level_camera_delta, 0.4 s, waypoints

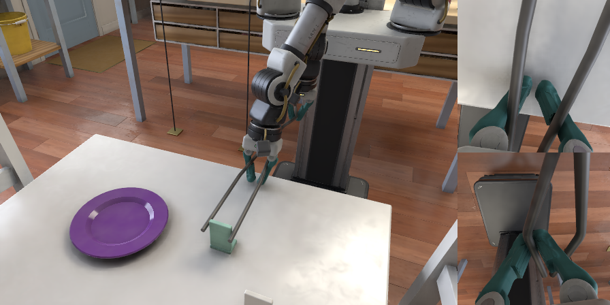R 173 458 817, -6 99 9, -99 -7 13, 0. L 56 478 584, -13 96 -23, -92 -3 39, 5. Camera 1227, 0 58 82, 100 1 0

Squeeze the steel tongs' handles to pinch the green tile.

R500500500 L500497500500500500502
